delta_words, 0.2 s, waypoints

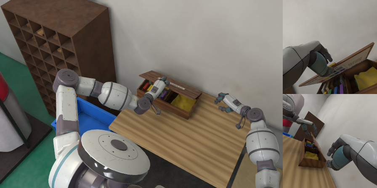R 456 1305 1007, -31 82 49, -44 -58 69, 18, tips 22 39 153, 30 77 154, 6 77 154. L 143 1320 1164, 40 64 65, -35 77 -54, 22, tips 21 -36 153, 30 -79 155, 6 -79 154. Base. Camera 1524, 0 77 64, 100 1 0

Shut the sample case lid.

R up 1 open 1t500500500i500501500m500501500 L left 10 down 20 near 10 tipnear 3 tipleft 2 close 1t500499501i500501500m500501500 B500500500
